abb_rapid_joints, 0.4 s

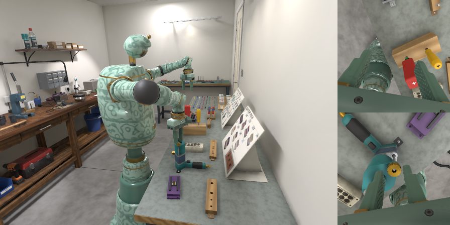R joints 109 55 -120 135 108 -85 139, 319 -220 177, 0 0 -100, -57 -82 0, 29. L joints 106 85 -85 121 148 -131 -42, 335 406 325, 0 -1 -100, 81 -59 0, 68. Torso joints 422. Base. Camera 419 -1145 613, -15 94 -29, 99 14 -4
T_ROB_R: MoveAbsJ [108.7,54.9,-120.1,135.3,108.1,-84.6,138.7], vmax, fine, tool0;
T_ROB_R: g_MoveTo 29.0;
T_ROB_L: MoveAbsJ [106.3,85.4,-85.1,120.9,148.2,-131.4,-41.6], vmax, fine, tool0;
T_ROB_L: g_MoveTo 67.7;
Set_torso [421.8];
Set_base [0.0,0.0,0.0];

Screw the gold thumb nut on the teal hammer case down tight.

T_ROB_R: MoveAbsJ [105.3,55.4,-117.6,134.9,107.3,-86.2,110.6], vmax, fine, tool0;
T_ROB_R: g_MoveTo 0.0;
